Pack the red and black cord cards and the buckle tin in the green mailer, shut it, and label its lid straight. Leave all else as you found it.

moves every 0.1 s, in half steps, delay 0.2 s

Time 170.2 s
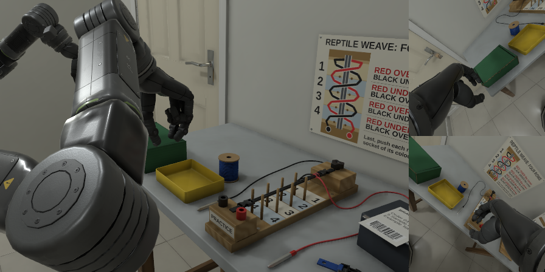C520 R480555399500600500573499568026t515526624i524567625m506568625r490540566l479539560e471541311 L414554500500600500408500461028t515474624i524432625m507431625r490460566l479461560e331537529

R603524467512506480500
R607524466512506480500
R607524468512506480500
R607524468512506479500
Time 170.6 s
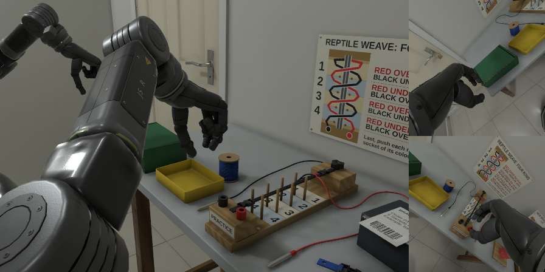C520 R498559394511599507574487566026t515526624i524567625m506568625r490540566l479539560e465545302 L414554500500600500408500461028t515474624i524432625m507431625r490460566l479461560e330538529

R607524468512506479500
R607524466512506479500
R607524468512506479500
R607524468512506479500
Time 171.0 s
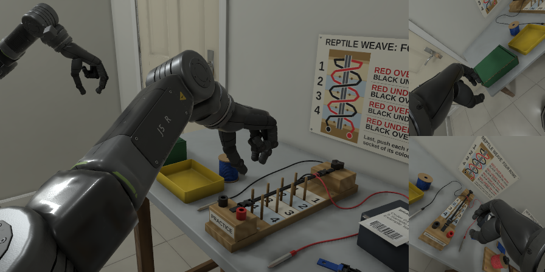C520 R520564387525596514574472561026t515526624i524567625m506568625r490540566l479539560e460547297 L414554500500600500408500461028t515474624i524432625m507431625r490460566l479461560e330538529

R607524468512506479500
R606524470512506479500
R606524470512506479500
R601522473512506480500e521512522
